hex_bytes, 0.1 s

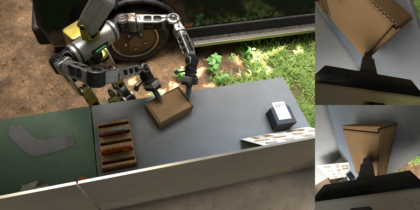R 78 1282 775, 51 69 -51, -49 72 49, 0. L 240 1278 796, -5 68 -73, 59 61 53, 0. Base. Camera 2146, 4 87 50, 100 -5 0

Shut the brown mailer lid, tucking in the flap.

7977D8828800800800FEF7707FA857800800800FFF800800800
